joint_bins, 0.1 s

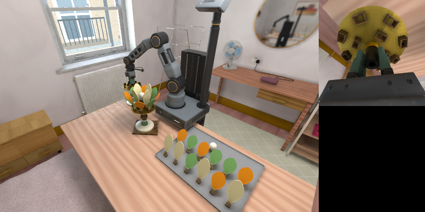R joints 77 19 108 -1 53 125, 158 -419 1019, -1 -1 -100, 35 94 -1, 29. Torso joints 533. Base. Camera 859 657 1573, -58 -61 -54, -72 70 -1

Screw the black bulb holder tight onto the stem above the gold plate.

128 128 128 127 128 171 106 128 128 128 128
